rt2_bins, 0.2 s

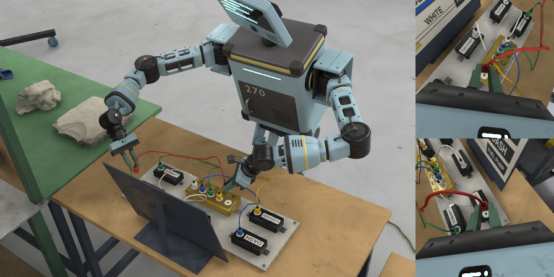R 629 -287 152, 22 63 -74, 95 -32 0, 17. L 536 86 155, 24 -61 -76, -93 -37 1, 17. Base. Camera 1569 840 1419, -61 -48 -63, -57 82 -8

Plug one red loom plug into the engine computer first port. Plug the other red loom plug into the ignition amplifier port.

0 123 129 102 128 128 128 255 124 127 103 128 128 128 255 128 128 128
